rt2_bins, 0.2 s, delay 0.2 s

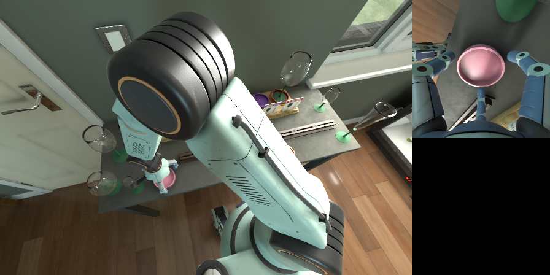R 251 327 24, -1 0 -100, 100 0 -1, 105, tips 0 -60 147, 52 30 147, -52 30 147. Base. Head -14 62. Camera 34 195 717, 45 -11 -88, -24 -97 0

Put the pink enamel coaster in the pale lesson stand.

0 128 128 128 128 128 128 78 128 133 129 124 126 128 132 126 128 128 128 128 128 128
